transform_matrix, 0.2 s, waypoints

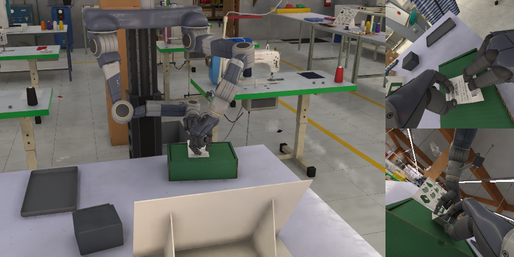R 505 59 106, 72 -25 -65, 61 -21 76, 6, tips 15 38 123, 24 59 124, 7 59 125, -10 42 56, -22 42 51. L 581 50 100, 0 14 -99, -3 99 14, 20, tips 15 -29 124, 23 -64 125, 6 -64 125, -10 -40 66, -21 -39 60. Base. Camera 1885 -482 732, -87 33 -36, 35 94 0
right matrix: 0.328 0.610 0.722 0.505 0.945 -0.211 -0.251 0.059 0.000 0.764 -0.645 0.106; gripper: 0.006; thumb: 0.015 0.038 0.123; index: 0.024 0.059 0.124; middle: 0.007 0.059 0.125; ring: -0.010 0.042 0.056; little: -0.022 0.042 0.051
left matrix: -1.000 -0.030 0.000 0.581 -0.030 0.990 0.139 0.050 -0.004 0.139 -0.990 0.100; gripper: 0.020; thumb: 0.015 -0.029 0.124; index: 0.023 -0.064 0.125; middle: 0.006 -0.064 0.125; ring: -0.010 -0.040 0.066; little: -0.021 -0.039 0.060
base: 0.000 0.000 0.000

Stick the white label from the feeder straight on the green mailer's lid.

right matrix: 0.328 0.610 0.722 0.496 0.945 -0.211 -0.251 0.062 -0.001 0.764 -0.645 0.107; gripper: 0.018; thumb: 0.014 0.028 0.124; index: 0.024 0.064 0.125; middle: 0.007 0.064 0.126; ring: -0.010 0.040 0.062; little: -0.021 0.040 0.056
left matrix: -1.000 -0.030 0.001 0.580 -0.029 0.990 0.139 0.050 -0.005 0.139 -0.990 0.096; middle: 0.007 -0.065 0.125; little: -0.020 -0.039 0.059
